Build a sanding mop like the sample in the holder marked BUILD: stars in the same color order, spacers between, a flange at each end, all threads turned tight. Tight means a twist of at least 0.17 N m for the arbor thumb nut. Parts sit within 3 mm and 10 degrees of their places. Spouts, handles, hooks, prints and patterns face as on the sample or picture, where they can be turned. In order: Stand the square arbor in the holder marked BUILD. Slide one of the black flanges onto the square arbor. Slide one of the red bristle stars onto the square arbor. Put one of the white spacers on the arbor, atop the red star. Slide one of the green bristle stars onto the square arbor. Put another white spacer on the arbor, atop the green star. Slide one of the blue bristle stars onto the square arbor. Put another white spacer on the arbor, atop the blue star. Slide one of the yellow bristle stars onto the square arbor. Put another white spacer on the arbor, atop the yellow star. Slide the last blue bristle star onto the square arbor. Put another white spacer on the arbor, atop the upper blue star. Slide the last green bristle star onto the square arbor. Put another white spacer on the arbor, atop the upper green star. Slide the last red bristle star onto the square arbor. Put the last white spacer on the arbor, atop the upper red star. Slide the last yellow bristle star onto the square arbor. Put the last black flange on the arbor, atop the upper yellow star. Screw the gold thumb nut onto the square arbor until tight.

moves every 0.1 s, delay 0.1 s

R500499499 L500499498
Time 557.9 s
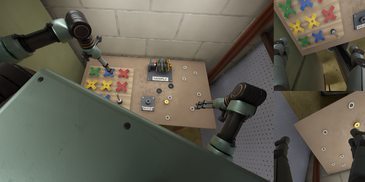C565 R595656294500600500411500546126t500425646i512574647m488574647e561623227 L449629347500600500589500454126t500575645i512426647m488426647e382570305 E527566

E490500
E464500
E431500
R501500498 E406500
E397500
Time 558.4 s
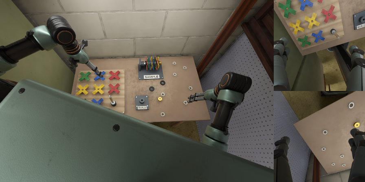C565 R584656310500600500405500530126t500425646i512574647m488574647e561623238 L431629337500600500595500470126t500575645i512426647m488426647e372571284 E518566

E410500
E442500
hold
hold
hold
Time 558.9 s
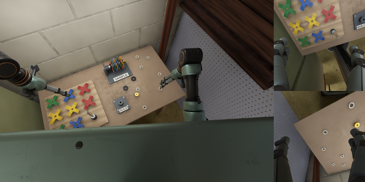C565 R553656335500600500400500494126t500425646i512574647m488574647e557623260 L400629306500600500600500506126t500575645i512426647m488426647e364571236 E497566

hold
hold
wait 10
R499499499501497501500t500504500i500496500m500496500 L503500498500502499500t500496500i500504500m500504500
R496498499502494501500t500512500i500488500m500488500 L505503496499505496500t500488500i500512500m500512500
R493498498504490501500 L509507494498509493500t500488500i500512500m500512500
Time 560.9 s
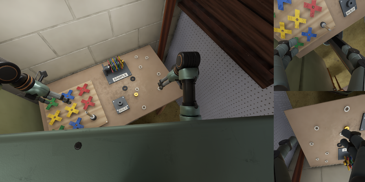C565 R545655336493599510407497463094t500442645i512553646m488553646e553623256 L407635302520598493596479482094t500558646i512447647m488447647e366575232 E496566

R489498499505483505500t500507500i500488494m500488494 L515508493500513487500t500493500i500511500m500511500
R488498499505482505500t500508500i500487488m500487488 L516508493501513487500t500492500i500511500m500511500
R489498498504483505500t500509499i500489486m500489486 L516507494502512487500t500491500i500512500m500512500
R489498498504483506500t500509496i500496493m500496493 L516506494503512486500t500491500i500512500m500512500
R490498499504483506500t500509492i500498495m500498495 L515505494504512486500t500491500i500512500m500512500
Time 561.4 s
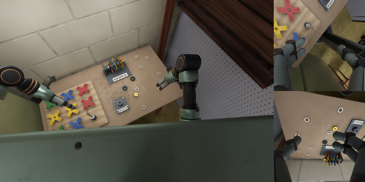C565 R538654335481597514424494435063t500453645i512533634m488533634e553624253 L415640299541590487581458460067t500547646i512463647m488463647e369582230 E496566

R489497499504482506500t500510489 L515505495505511485500t500492500i500512500m500512500
R489497499503483506500 L515504496506510486500t500489500i500511500m500511500
R489498499502483506500t500504494 L515504496507510486500t500488500i500506500m500506500
R489498499502483507500t500502496 L514503496508509486500t500488500i500504500m500504500
R490498499502484507500t500502499i500499500m500499500 L514503497508508485500t500491500
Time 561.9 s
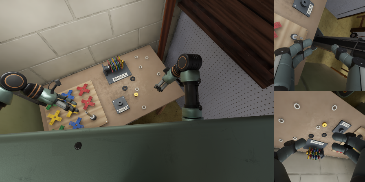C565 R532653335468594511447492416051t500465633i512532631m488532631e556624254 L422642297559580485561445443040t500534646i512477647m488477647e372587228 E496566

R493498500501488505500t500504501i500496499m500496499 L514502497509508485500t500492498i500508498m500508498
R496499500500492503500t500501499i500500499m500500499 L514502497510507486500t500496500i500501500m500501500
R498499499t500500498i500501500m500501500 L513502498510506487500t500492497i500505498m500505498
L513501499511505486500t500498500i500497500m500497500
L511500499512504487500
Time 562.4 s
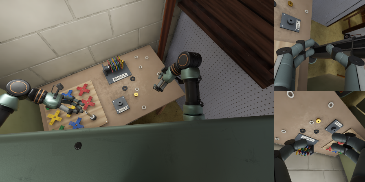C565 R527653335459591505465489407047t500467631i512532630m488532630e557623257 L430643296578562489534444425022t500521645i512482646m488482646e376592225 E496566

L511501499513504487500i500497501m500497501
L511501500513503487500
L510501501514501487500
L509500501514500488500
L508500501515500489500
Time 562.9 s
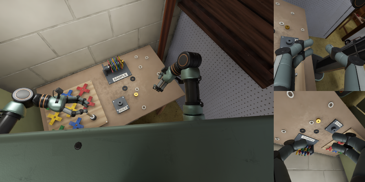C565 R527653335459591505465489407048t500467630i512532631m488532631e557623257 L436644297590543498518458411026t500522645i512479647m488479647e381597222 E496566

L507501501515499489500
L506501502515498490500
L506501502515497491500
L505501502516496491500
L504502502516495491500
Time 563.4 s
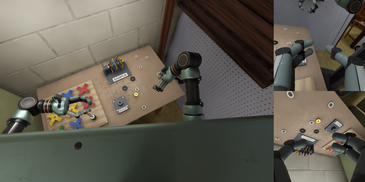C565 R527653335459591505465489407048t500467630i512532631m488532631e557623257 L439644299597524510515481403026t500522645i512479647m488479647e386601219 E496566

L503502502515494493500
L502501502511495495500
L501500501507496497500
L501500500
L501500499501500500500
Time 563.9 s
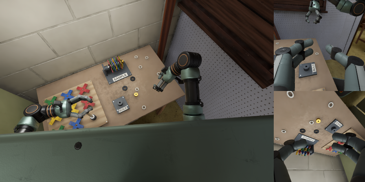C565 R527653335459591505465489407048t500467630i512532631m488532631e557623257 L440645300597510522522499403026t500522645i512479647m488479647e391604216 E496566

L501499499
hold
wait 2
R501499498 L502498498
R502499498 L502498497
hold
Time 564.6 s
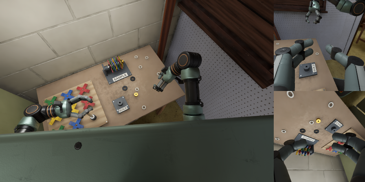C565 R527652335459591505465489407048t500467630i512532631m488532631e557623257 L440645300597510522522500402026t500522645i512479647m488479647e391604216 E496566

R501499499
hold
hold
R501501499 L501501500
R501508499e500509500 L501508499e500509500
R501517499e500518500 L501516499e500518500
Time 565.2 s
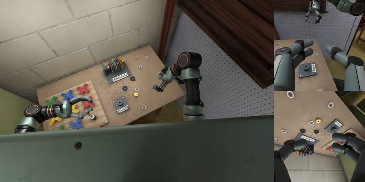C565 R528653335459591506465490407048t500467630i512532631m488532631e557623257 L440645300597510522522500402026t500522645i512479647m488479647e391604216 E496565

R501522499e500522499 L501522499e500523500
R501522499e500521499 L501522499e501523501
R501519499e500521500 L501519499e500521500
R501513499e500517501 L501512499e497515499
hold
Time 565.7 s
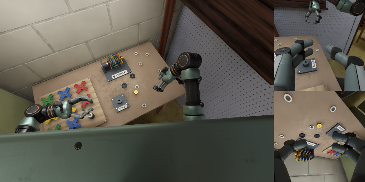C565 R528653335459591505465489407049t500467630i512532631m488532631e558623256 L440645300597510522522500402026t500522645i512479647m488479647e391605216 E496566

hold
hold
hold
hold
B502499507
B507497521
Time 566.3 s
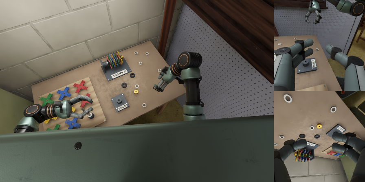C565 R528652335459591505465489407049t500467630i512532631m488532631e558623257 L440644300597510522522500402026t500522645i512479647m488479647e391604216 E496566

B514495537
B519494551
B523493562
R500500501 B525492568
L500500500 B526492569
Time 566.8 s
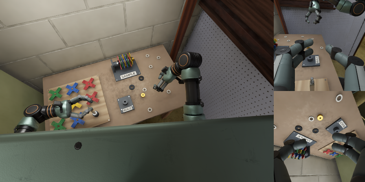C565 R528652336459591506465490407049t500467630i512532631m488532631e557623257 L440644300597510522522500402026t500522645i512479647m488479647e391604216 E496566

B524493566
B521494557
B516495544
B510497528
B504499512
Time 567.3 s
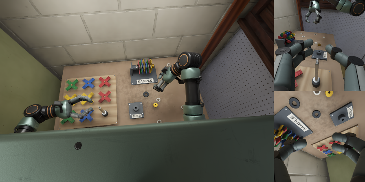C566 R528652335459591505465489407049t500467630i512532631m488532631e557623257 L440645300597510522522499402026t500522645i512479647m488479647e391604214 E496566

hold
hold
hold
hold
hold
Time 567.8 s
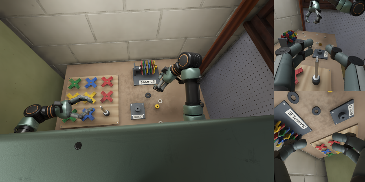C565 R528652335459591506465490407049t500467630i512532631m488532631e557623257 L440644300597510522522500402026t500522645i512479647m488479647e391604216 E496566

L501506500
L501515499
L501528499
R501499498 L500539500
L500545501
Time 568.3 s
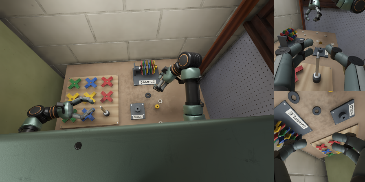C565 R528652335459591505465489407049t500467630i512532631m488532631e557623257 L440651300597510522522500402026t500522645i512479647m488479647e395608218 E496566

L501543501
L501532501
L501521500
L501510499
hold
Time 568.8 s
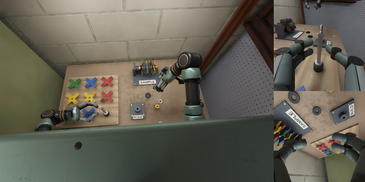C565 R528652335459591505465489407049t500467630i512532631m488532631e557623256 L440671301597510522522500402026t500522645i512479647m488479647e405616229 E496566

hold
hold
L500499499
hold
L500499499
L499499499
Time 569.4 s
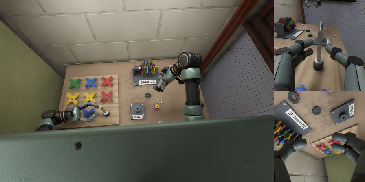C565 R528652335459591505465489407049t500467630i512532631m488532631e557623256 L440671301597510522522500402026t500522645i512479647m488479647e405616229 E496566

hold
hold
hold
R499508499 L505499500500502501500
R496518500 L509499502500504501500
R492532500 L514499503501506500500
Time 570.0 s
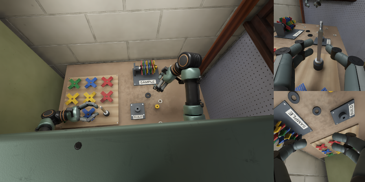C565 R527653335459591506464490407049t500467630i512532631m488532631e557623256 L440671301597511521521500402026t500522645i512479647m488479647e405616230 E496566

R490543501 L516499503501507500500
R489550501 L515499503500506500500
R488551501 L512499503500505500500t500497500i500504500m500504500
R488551501 L507500500t500496500i500505500m500505500
R489547501 Li500505500m500505500
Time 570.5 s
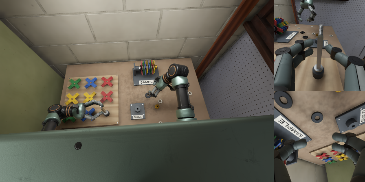C565 R522677336459591505465489407049t500467630i512532631m488532631e552624254 L447671303599511510511500401025t500522645i512480647m488480647e410618235 E496566

R492536500 Lt500496500i500505500m500505500
R495522499 Lt500496500i500505500m500505500
R498511499 Lt500496500i500505500m500505500
R500503500501501500500 Lt500496500i500505500m500505500
Lt500496500i500505500m500505500
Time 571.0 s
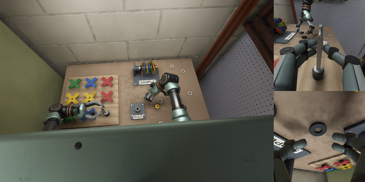C565 R518694336459591505465489407049t500467630i512532631m488532631e549623256 L448671302599511510510500400011t500515645i512487647m488487647e410619235 E496566

R500498499 Lt500501500i500501500m500501500
Lt500495498i500504498m500504498
L500497499t500489495i500508496m500508496
L501491499t500484493i500511495m500511495
L502483499
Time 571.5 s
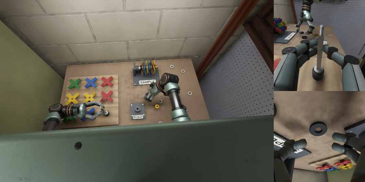C565 R517694336459591506464490407049t500467630i512532631m488532631e549623256 L448671302599511510510500400007t500514645i512490646m488490646e410619235 E496566

L505475499
L512471500
L527479502500501500500
L542489505
L550496507
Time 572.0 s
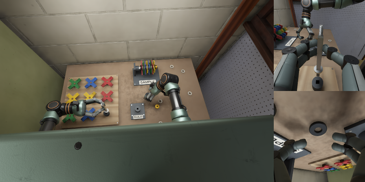C565 R518694337459591506464490407049t500467630i512532631m488532631e550623256 L454660303599511509509500400006t500513645i512490646m488490646e410618228 E496566

L554497507500501500500
L553498506
L553498506500501500500
L551498506500501500500
L548498506500501500500
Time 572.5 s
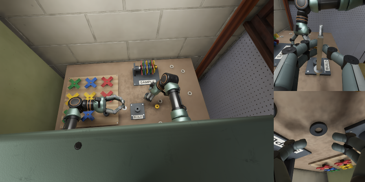C565 R517694336459591506464490407049t500467630i512532631m488532631e549623256 L481659307599511508508500400006t500513645i512490646m488490646e430623229 E496566

L537498504
L524499502
L511499501
hold
hold
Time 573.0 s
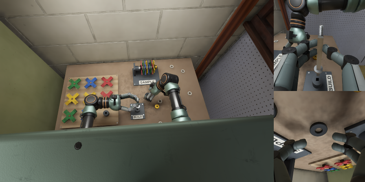C565 R517694336459591506464490407049t500467630i512532631m488532631e549623255 L498659309599511507507500400006t500513645i512490646m488490646e444624231 E496566

hold
L499504498501499500500
L499509498501498500500
L499511498500498500500
L499510499500498500500
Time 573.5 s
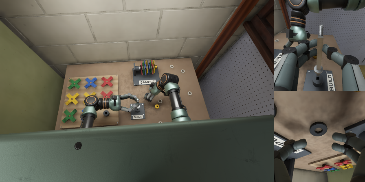C565 R517694336459591506464490407049t500467630i512532631m488532631e549623255 L498661309599511508508501400006t500513645i512490646m488490646e444624231 E496566

L499507499
hold
hold
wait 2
L500499500
L500500500
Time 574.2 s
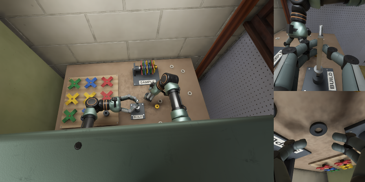C565 R517694336459591506464490407049t500467630i512532631m488532631e549623255 L498664309599511510510501400006t500513645i512490646m488490646e444624231 E496566

L500502500
L500504499
L500504499
L500504499
L500504499
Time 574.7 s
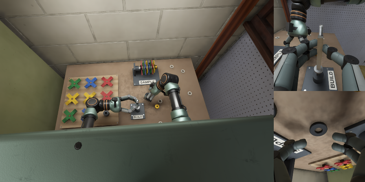C565 R517694336459591506464490407049t500467630i512532631m488532631e549623255 L498666309599511510510501400006t500513645i512490646m488490646e443624232 E496566

L500504499
L500504499
L500504499
L500504499
L500504499
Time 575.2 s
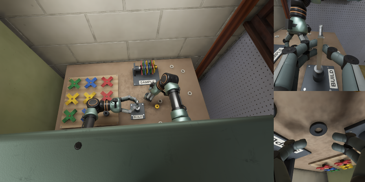C565 R517694336459591506464490407049t500467630i512532631m488532631e549623255 L498668309599511510510501400006t500513645i512490646m488490646e443624234 E496566

L500504499
L500504499
L500504499
L500503499
hold
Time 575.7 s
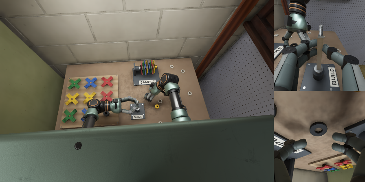C565 R517694336459591506464490407049t500467630i512532631m488532631e549623255 L498671309599511510510501400006t500513645i512490646m488490646e443624235 E496566

hold
R500506499 Lt500493497i500505498m500506498
R500512500 Lt500501500i500501500m500501500
R501514500 Lt500502500i500498500m500498500
R501512500501499500500t500504499i500496500m500496500 L499500499t500500499i500499500m500499500
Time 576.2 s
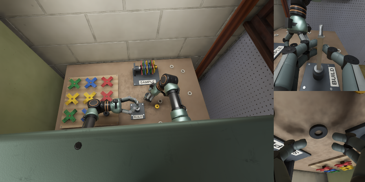C565 R517697336459591506464490407049t500467630i512532631m488532631e549623257 L498672310599511510510501400007t500514645i512489646m488489647e443624236 E496566

R500508498t500511499i500488500m500488500 L492499498t500501500i500498500m500498500
L484499499t500502500i500497500m500497500
Rt500506500i500495500m500495500 L481498505500496502500t500513501i500487500m500488500
Rt500498499 L482496512500492505500t500520501i500480500m500480500
Rt500501498i500496498m500499499 L485495520500488508500t500526500i500474500m500473500
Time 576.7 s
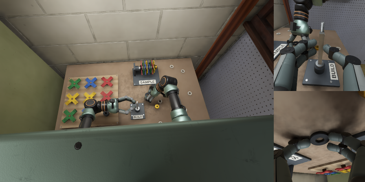C565 R517700336459591506465490407032t500474630i512525632m488522631e550623257 L492672310599512512512501401016t500518645i512485647m488485647e439624235 E496566

L487494526500485510500t500527500i500472500m500471500
Rt500504499m500497499 L488494528499484510500t500528500i500471500m500471500
Ri500496499 L488495528499484511500t500522500i500473499m500473499
Rt500505499i500495498m500497499 L489495528498484511500t500516499i500482499m500482499
R500499499i500494498 L489494528498484510500
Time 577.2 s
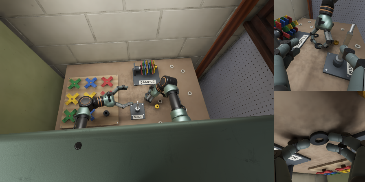C565 R517700336459591506465490407032t500474629i512525631m488521630e549623257 L484670325589529536537504407095t500557646i512445647m488445647e438624229 E496566

Rt500506498i500493498m500497499 L489494528498484510500
R500498499i500492498 L490495526497485509500t500502500
R500491499t500507497i500491497m500498499 L492496520498488507500t500501500i500499500
R501481498 L495497513499492505500
R503468491500499500500t500508497i500490496m500497499 L498498505499496503500
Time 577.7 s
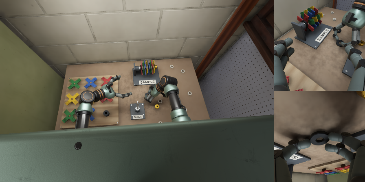C565 R517699336459591506465490407030t500475630i512525632m488518629e549623256 L478668339570545556559508420113t500566645i512436646m488436647e443624229 E496566

R506457482500497500500 L499498501
R508452476500496500500t500509496i500488495
R509451474500495500500t500510496i500487495m500498500
R510451473499495500500
R510452473499495500500t500511495i500486494m500497499
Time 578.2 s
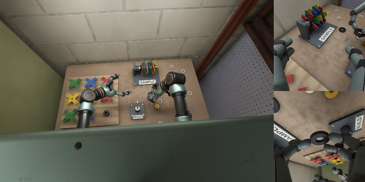C565 R521677327459591505470491405028t500475630i512525632m488515628e550624245 L478667341567547558562509422113t500566645i512435646m488436647e444624230 E496566

R509453474500495500500t500512495i500485494m500497499
R509455475500495500500t500511495
R507465480499496500500t500509496i500486495m500500501
R505477487t500508496i500487495m500502501
R502489494t500506497i500488496m500503502
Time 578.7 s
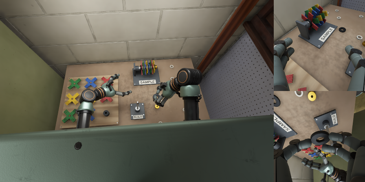C565 R525654315459591501477491403026t500476630i512526633m488512627e552624238 L478667341567547558562509422113t500566645i512435646m488436647e444624230 E496566

R500496498500499500500t500505497i500489496m500503501
Rt500504498i500490496m500503501
R500500499
Rt500504498
hold
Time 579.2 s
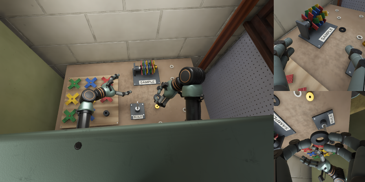C565 R526651313459591500478491403028t500476630i512525632m488515629e553624238 L478667341567547558562509422113t500566645i512435646m488436647e444624230 E496566

Rt500502500i500498500m500504502
Rm500504501
hold
hold
hold
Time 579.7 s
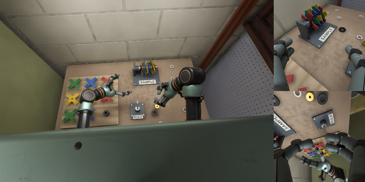C565 R526651313459591500478490403023t500479630i512519631m488519630e553624238 L478667341567547558562509422113t500566645i512435646m488436647e444624230 E496566

hold
hold
B498505506
B500500500
hold
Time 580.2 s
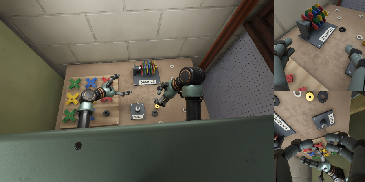C565 R526651313459591500478490403024t500479630i512519631m488520630e552624238 L477667341566547558562509422113t500566645i512435646m488436647e443624229 E496566

hold
hold
hold
hold
hold
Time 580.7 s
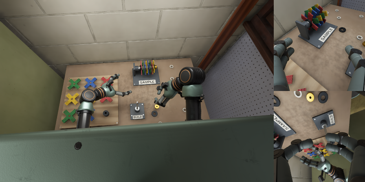C565 R526651313459591500478490403024t500479630i512519631m488520630e552624238 L477667341566547558562509422113t500566645i512435646m488436647e443624229 E496566

hold
hold
hold
hold
hold
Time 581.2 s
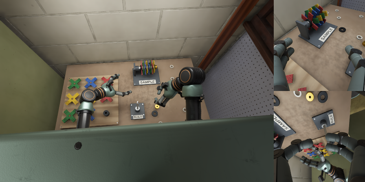C565 R526651313459591500478490403024t500479630i512519631m488520630e553624238 L477667341567547558562509422113t500566645i512435646m488436647e444624230 E496566

hold
hold
hold
R503499498500503500500t500498500i500502500m500502501
R507500498500506500500t500490500i500511500m500510500
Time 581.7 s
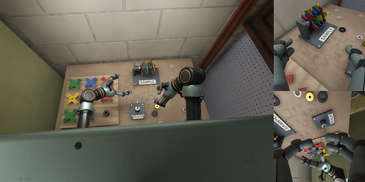C565 R526651313459591500478490403024t500479630i512519631m488520630e553624238 L478667341567547558562509422113t500566645i512435646m488436647e444624230 E496566

R513500497500511500500t500488501i500512500m500512500
R518500497500516500500t500490501i500510500m500510500
R520500496500518500500
R520500496501518500500
R520500496500519500500t500499499
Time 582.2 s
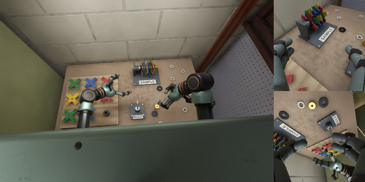C565 R534652312461591511454490412047t500467631i512531631m488531631e566623232 L477667341567547558562509422113t500566645i512435646m488436647e444624230 E496566

R519500496500519501500t500500499
R519500496500518501500
R519500496500518500500
R519500496501519500500
R519500496501519500500
